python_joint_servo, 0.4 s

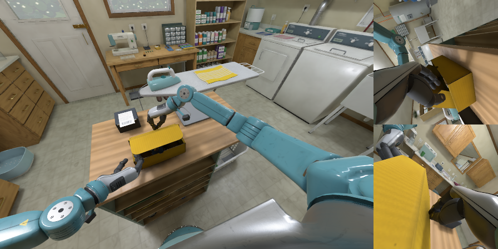R joints 59 21 -49 76 83 -62 -42, 554 -26 125, 7 25 -97, 25 93 26, 0, tips 14 43 124, 21 50 125, 4 49 125. L joints 70 56 -109 132 -32 -37 19, 427 95 110, 91 -11 -39, 12 99 1, 24, tips 16 -27 124, 21 -66 125, 4 -66 125. Torso joints 349. Base. Head -20 46. Camera 130 -28 556, 65 -24 -72, -34 -94 0
right.servo_j([1.031, 0.361, -0.849, 1.321, 1.446, -1.083, -0.741])
right.gripper.move(0.000)
right.move_thumb(0.014, 0.043, 0.124)
right.move_index(0.021, 0.050, 0.125)
right.move_middle(0.004, 0.049, 0.125)
left.servo_j([1.214, 0.976, -1.903, 2.298, -0.566, -0.640, 0.336])
left.gripper.move(0.024)
left.move_thumb(0.016, -0.027, 0.124)
left.move_index(0.021, -0.066, 0.125)
left.move_middle(0.004, -0.066, 0.125)
torso.move(0.349)
base.move(0.000, 0.000, 0.000)
head.move(-0.349, 0.803)

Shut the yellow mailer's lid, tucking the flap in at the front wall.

right.servo_j([1.029, 0.361, -0.850, 1.321, 1.445, -1.082, -0.743])
right.move_thumb(0.016, 0.049, 0.121)
right.move_index(0.020, 0.044, 0.123)
right.move_middle(0.004, 0.048, 0.124)
left.servo_j([1.711, 1.092, -2.120, 2.367, -0.157, -0.289, 0.230])
left.gripper.move(0.011)
left.move_thumb(0.015, -0.034, 0.124)
left.move_index(0.021, -0.060, 0.125)
left.move_middle(0.004, -0.058, 0.125)
